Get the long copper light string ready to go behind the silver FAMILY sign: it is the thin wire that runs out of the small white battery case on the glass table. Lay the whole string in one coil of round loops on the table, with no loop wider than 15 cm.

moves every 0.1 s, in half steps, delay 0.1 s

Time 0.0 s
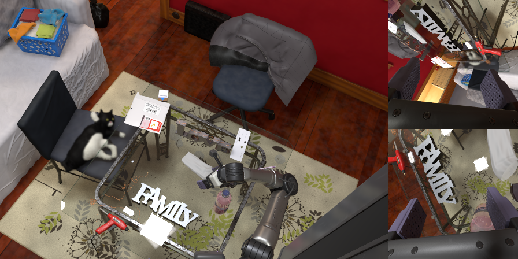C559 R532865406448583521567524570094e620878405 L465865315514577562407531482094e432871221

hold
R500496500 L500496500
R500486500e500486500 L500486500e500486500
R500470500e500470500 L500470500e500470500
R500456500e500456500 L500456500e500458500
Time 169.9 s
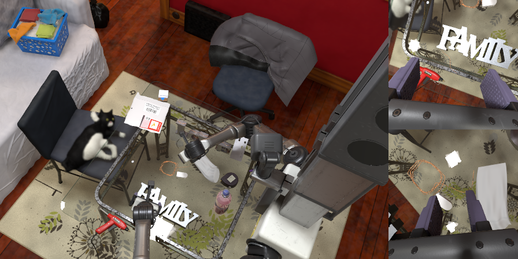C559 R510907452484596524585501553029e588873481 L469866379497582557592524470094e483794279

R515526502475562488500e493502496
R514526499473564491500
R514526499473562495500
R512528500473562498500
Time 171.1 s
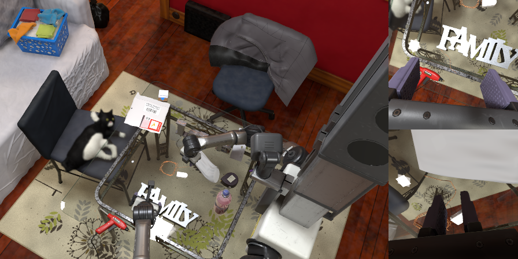C559 R516925453500600500571500429024e595888472 L469866379497582557592524470094e483794279

R500518500500528500500
R500510500500518500500
R500504500
hold
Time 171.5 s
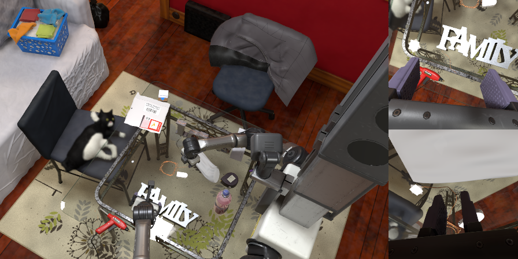C559 R516928453500600500559500419024e596890470 L469866379497582557592524470094e483794279

hold
R497508498
R493514496
R494520494
R498520496
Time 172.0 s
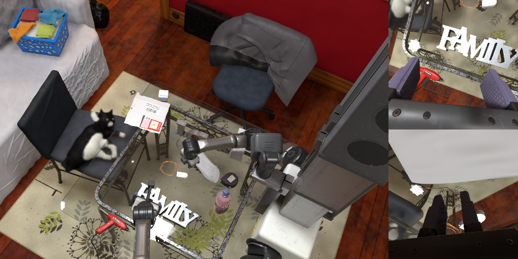C559 R515930453500600500559500419024e595890469 L469866379497582557592524470094e483794279

R498518499
R500512500
R500506500
R500504500
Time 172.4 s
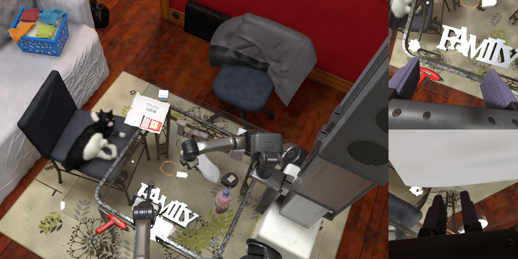C559 R515933452500600500559500419024e595891468 L469866379497582557592524469094e483794279

hold
R500502500500500500476
hold
hold
hold
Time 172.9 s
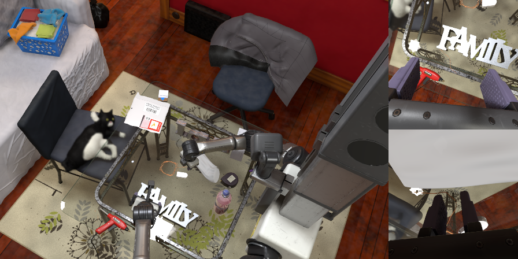C559 R515933453500600500559500419022e595891468 L469866379497582557592524470094e483794279

hold
hold
hold
hold
